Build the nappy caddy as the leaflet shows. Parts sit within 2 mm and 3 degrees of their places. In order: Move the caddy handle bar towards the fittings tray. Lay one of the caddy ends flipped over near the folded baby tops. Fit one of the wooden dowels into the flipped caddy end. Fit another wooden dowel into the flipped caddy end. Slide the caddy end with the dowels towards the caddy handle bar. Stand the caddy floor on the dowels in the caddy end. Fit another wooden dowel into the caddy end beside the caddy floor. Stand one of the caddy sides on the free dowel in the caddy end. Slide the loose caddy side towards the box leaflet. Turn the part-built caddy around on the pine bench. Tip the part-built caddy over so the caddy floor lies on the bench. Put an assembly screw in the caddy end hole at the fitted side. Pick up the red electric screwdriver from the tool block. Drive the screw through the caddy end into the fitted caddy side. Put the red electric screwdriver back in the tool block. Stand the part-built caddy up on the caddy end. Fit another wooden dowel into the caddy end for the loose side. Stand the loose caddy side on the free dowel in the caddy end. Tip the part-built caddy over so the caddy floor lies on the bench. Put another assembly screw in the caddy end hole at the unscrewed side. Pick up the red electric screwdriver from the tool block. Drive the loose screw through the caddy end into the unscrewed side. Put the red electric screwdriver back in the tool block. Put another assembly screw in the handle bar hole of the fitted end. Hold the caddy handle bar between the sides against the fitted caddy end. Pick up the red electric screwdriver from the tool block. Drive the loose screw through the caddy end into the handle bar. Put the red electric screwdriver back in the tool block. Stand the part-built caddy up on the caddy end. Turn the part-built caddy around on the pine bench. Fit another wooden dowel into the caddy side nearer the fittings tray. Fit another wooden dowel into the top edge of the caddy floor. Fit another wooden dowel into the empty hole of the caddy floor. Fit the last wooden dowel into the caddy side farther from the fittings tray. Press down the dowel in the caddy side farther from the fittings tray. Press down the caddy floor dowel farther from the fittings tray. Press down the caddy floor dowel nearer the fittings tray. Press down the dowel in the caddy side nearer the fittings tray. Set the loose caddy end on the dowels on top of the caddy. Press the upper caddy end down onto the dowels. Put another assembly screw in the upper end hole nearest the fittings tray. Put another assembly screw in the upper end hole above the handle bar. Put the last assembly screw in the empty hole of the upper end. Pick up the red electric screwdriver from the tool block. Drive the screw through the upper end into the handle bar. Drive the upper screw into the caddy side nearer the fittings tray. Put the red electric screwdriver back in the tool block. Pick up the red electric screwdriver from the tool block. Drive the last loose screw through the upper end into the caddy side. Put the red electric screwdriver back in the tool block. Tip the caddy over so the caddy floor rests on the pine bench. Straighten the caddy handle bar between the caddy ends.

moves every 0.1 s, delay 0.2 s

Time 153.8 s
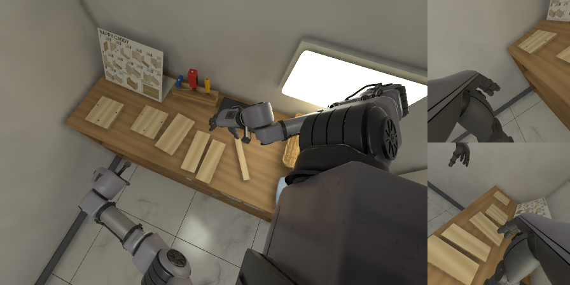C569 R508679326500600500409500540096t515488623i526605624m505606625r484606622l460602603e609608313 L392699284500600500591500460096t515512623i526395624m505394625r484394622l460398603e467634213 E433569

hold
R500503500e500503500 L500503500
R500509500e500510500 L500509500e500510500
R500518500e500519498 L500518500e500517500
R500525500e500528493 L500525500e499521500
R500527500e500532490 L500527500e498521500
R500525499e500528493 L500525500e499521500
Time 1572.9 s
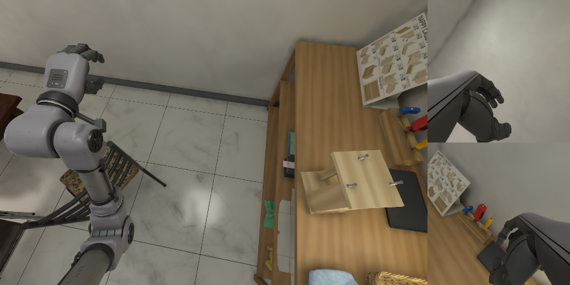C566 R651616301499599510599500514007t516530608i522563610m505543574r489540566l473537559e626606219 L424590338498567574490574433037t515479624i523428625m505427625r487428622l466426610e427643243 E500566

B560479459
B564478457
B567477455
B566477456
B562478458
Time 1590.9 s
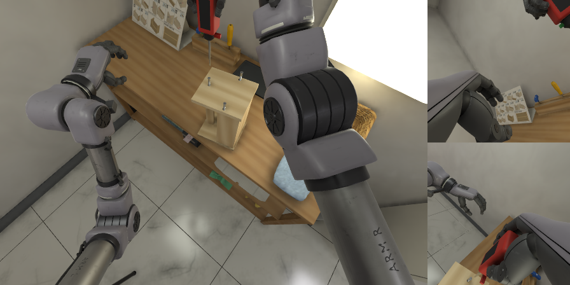C566 R494563355496599490409500542035t514521624i523571625m505571625r487571622l465582610e527554283 L436602353523579557493560420044t515483624i523424625m505423625r487423622l466423610e432638252 E500566

L534535528482513481500
L533534523482512481500
R499499500 L532535519482512481500
L531534513483512482500
L531534509484511483500
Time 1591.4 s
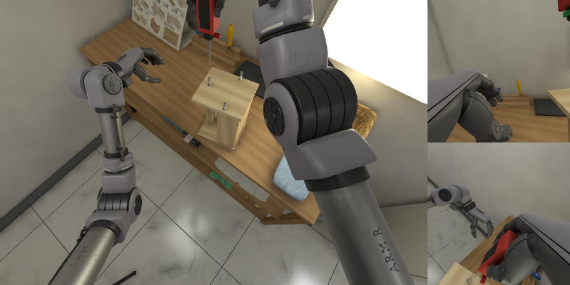C566 R493563355496599490409500542035t514521624i523571625m505571625r487571622l465582610e527554283 L456620365558578522489534407044t515483624i523424625m505423625r487423622l466423610e434630262 E500566

L530532505485511483500
L529531502485510484500
R499499501 L527529499486510485500
L525527497487509486500
L523525495488508488500
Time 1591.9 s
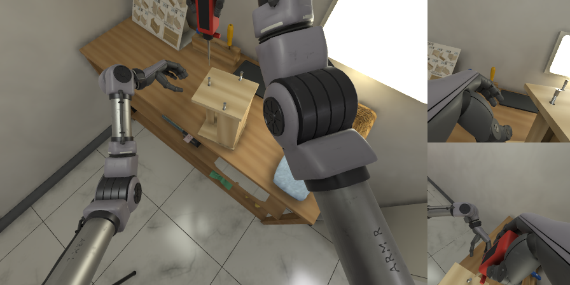C566 R493563355496599490409500542035t514521624i523571625m505571625r487571622l465582610e527554283 L472635366579560488477512404044t515483624i523424625m505423625r487423622l466423610e435624268 E500566

R500498500 L520522493490507490500
L515517493492505492500
Rt506547480 L511513493494504494500
L506507495496502496500
hold
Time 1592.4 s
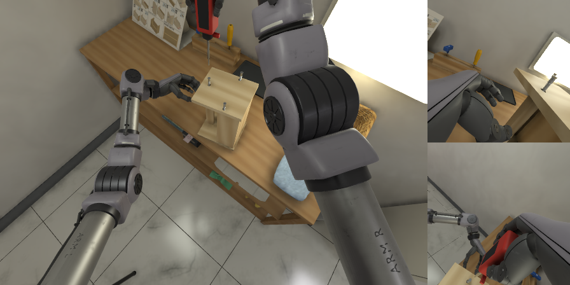C566 R493563355496599490409500542035t514521624i523571625m505571625r487571622l465582610e527553283 L481645361586542470467501406044t515483624i523424625m505423625r487423622l466423610e437619272 E500566

L500501500500500500500
hold
hold
hold
hold
Rt507547479
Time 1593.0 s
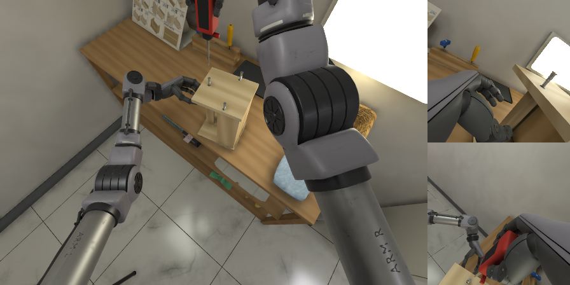C566 R493563355496599490409500542035t514521624i523571625m505571625r487571622l465582610e527553283 L482645361586541469466500406044t515483624i523424625m505423625r487423622l466423610e437619272 E500566

R499499501 L500500501
hold
hold
hold
R500504500 L508504498
R500509500 L516507495
